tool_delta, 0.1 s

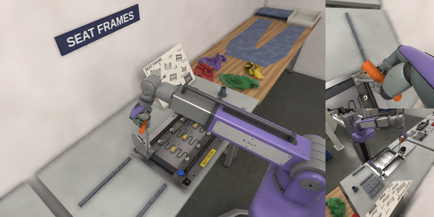R -117 724 672, 28 96 -2, -95 28 11, 12, tips 15 31 122, 21 59 122, 4 57 123, -13 55 119, -28 56 107. Base. Camera 999, -3 68 74, 100 4 0

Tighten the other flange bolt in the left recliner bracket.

R497502502500501502488t499517494i500492497m501495497r501496498l500500500 B500500500
